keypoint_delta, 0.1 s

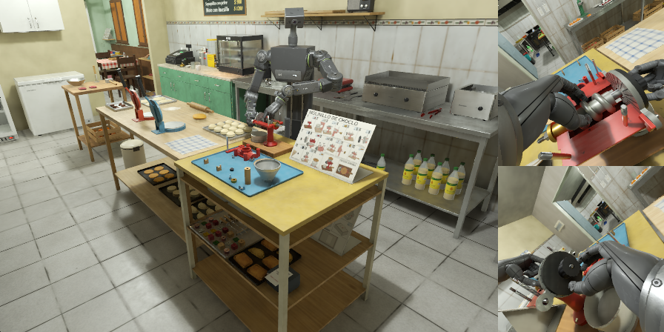R 33 614 1993, 63 -1 -78, -78 0 -63, 30, tips 13 19 105, 21 63 106, 5 60 105, -8 34 56, -18 32 50. L 99 582 1905, -17 97 20, 78 1 63, 24, tips 12 -22 104, 21 -55 106, 5 -61 105, -8 -35 50, -18 -34 45. Base. Camera 765, -1 42 91, 100 3 0

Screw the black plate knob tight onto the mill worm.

R493495494497502497504502503t499500500i498494499m500499500r500500500l500500500 L501502500488499490512500509t507477492i497517494m500517494r500500500l500500499
